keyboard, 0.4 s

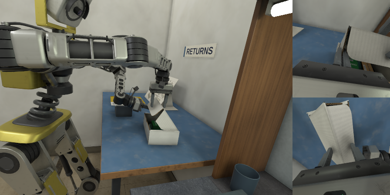R 87 228 737, -2 100 9, -99 -1 -12, 57. L 67 283 835, 96 25 13, 14 -2 -99, 2. Base. Camera 1174, 3 25 97, 100 -10 0

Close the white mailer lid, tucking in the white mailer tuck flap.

R> x1 L> a3 f1 s2 z12
